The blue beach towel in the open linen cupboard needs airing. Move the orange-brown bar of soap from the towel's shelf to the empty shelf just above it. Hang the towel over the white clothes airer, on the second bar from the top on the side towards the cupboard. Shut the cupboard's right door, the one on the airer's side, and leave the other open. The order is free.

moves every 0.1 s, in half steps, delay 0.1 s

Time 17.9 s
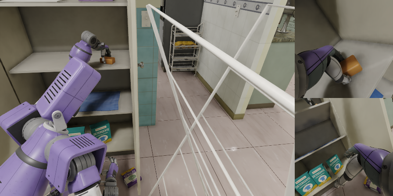C533 R435732421431541560556478580094t515493624i521601625m504601625r488602621e470694305 L428610546508599515473516405053t516489624i521421625m504421625r487420622e378621483

Lt499506500i500491500m500492500r500492500
Lt499504500
Lt499501500
L501486498503500500500r500499500
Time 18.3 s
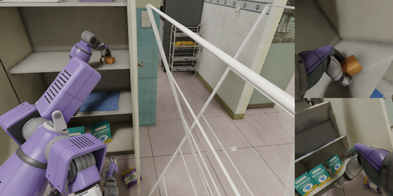C533 R435732421431541560556478580094t515493624i521601625m504601625r488602621e470694305 L428610546508599515473517405068t515495625i521412625m504413625r487412622e378621483

L506462495504502498500t500499500
L524448481508506493500
L548450459515510486500e505492496
L563468442520516483500
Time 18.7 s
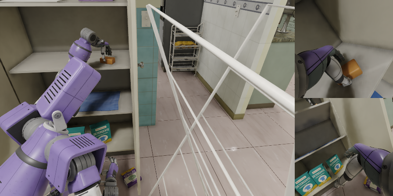C533 R435732421431541560556478580094t515493624i521601625m504601625r488602621e470694305 L432602543512597519471522407067t515495625i521412625m504412625r487412622e380617482

L567492430523520482500
L565512423523520482500
L559526417521520486500
L552536417518520489500
